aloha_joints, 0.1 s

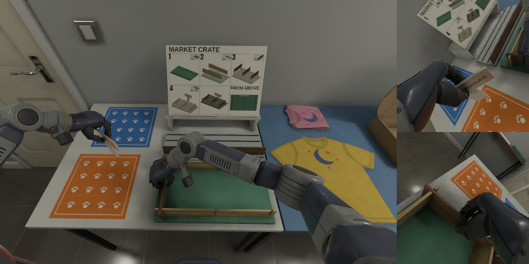R joints 4 49 -76 66 75 -59 -50, 410 128 65, -1 -1 -100, -17 99 -1, 13, tips 15 33 125, 21 61 126, 4 61 125, -13 62 122, -28 63 109. L joints 77 69 -84 90 88 -58 -30, 513 327 219, 7 -5 -100, -81 58 -9, 1, tips 14 -38 124, 24 -54 126, 6 -55 126, -10 -43 56, -22 -42 51. Torso joints 671. Base. Head 0 50. Camera 111 2 728, 64 0 -77, 0 -100 0
[1.347, 1.199, -1.465, 1.567, 1.539, -1.010, -0.521, 0.01, 0.014, -0.038, 0.124, 0.024, -0.054, 0.126, 0.006, -0.055, 0.126, -0.010, -0.043, 0.056, -0.022, -0.042, 0.051, 0.065, 0.856, -1.323, 1.147, 1.307, -1.022, -0.872, 0.14, 0.015, 0.033, 0.125, 0.021, 0.061, 0.126, 0.004, 0.061, 0.125, -0.013, 0.062, 0.122, -0.028, 0.063, 0.109, 0.671, 0.000, 0.000, 0.000, 0.001, 0.869]

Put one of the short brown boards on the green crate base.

[1.348, 1.199, -1.465, 1.567, 1.539, -1.010, -0.521, 0.00, 0.016, -0.051, 0.120, 0.022, -0.047, 0.123, 0.006, -0.049, 0.123, -0.011, -0.043, 0.056, -0.022, -0.042, 0.051, 0.072, 0.868, -1.318, 1.173, 1.303, -1.041, -0.849, 0.14, 0.015, 0.032, 0.125, 0.021, 0.061, 0.126, 0.004, 0.061, 0.125, -0.013, 0.062, 0.122, -0.028, 0.063, 0.109, 0.671, 0.000, 0.000, 0.000, 0.001, 0.869]
